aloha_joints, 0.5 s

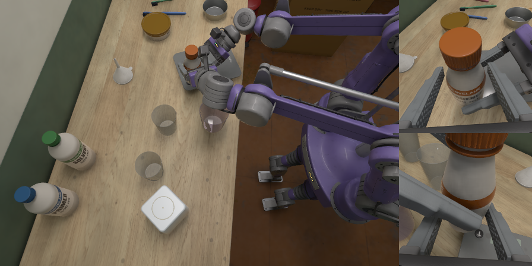R joints 26 2 107 56 57 109, 546 -268 129, 75 38 -53, 44 -90 -1, 55. L joints -28 23 90 49 51 113, 544 -274 182, 24 -81 -53, -96 -28 0, 67. Torso joints 326. Camera 555 238 846, -3 -37 -93, -100 8 0
[-0.487, 0.404, 1.578, 0.850, 0.892, 1.980, 0.83, 0.455, 0.032, 1.865, 0.974, 0.994, 1.902, 0.69, 0.326]

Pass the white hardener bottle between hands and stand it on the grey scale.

[-0.438, 0.320, 1.538, 0.875, 0.929, 1.939, 0.83, 0.469, 0.028, 1.869, 0.978, 1.002, 1.896, 0.66, 0.326]
